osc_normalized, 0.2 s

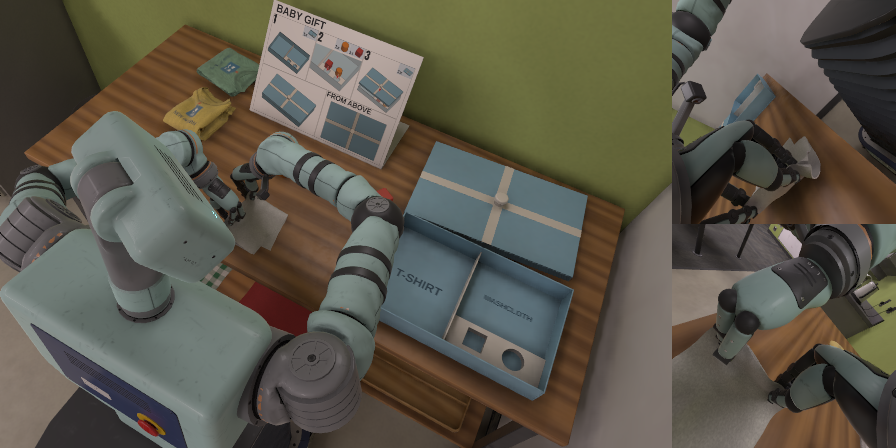R 458 158 58, 1 -8 -100, -3 100 -8, 0, tips 13 31 105, 17 42 106, 2 42 105. L 376 152 58, 0 -7 -100, -4 100 -7, 1, tips 11 -28 105, 17 -40 105, 3 -41 105. Base. Camera -87 -298 994, 51 21 -83, 47 -88 7

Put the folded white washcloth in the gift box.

[0.002, -0.066, 0.141, 0.055, 0.002, 0.003, 1.00, 0.000, 0.000, 0.000, 0.000, 0.000, 0.000, 0.000, 0.000, 0.000, 0.003, -0.064, 0.137, 0.042, 0.003, 0.001, 1.00, 0.000, 0.000, 0.000, 0.000, 0.000, 0.000, 0.000, 0.000, 0.000, 0.000, 0.000, 0.000]
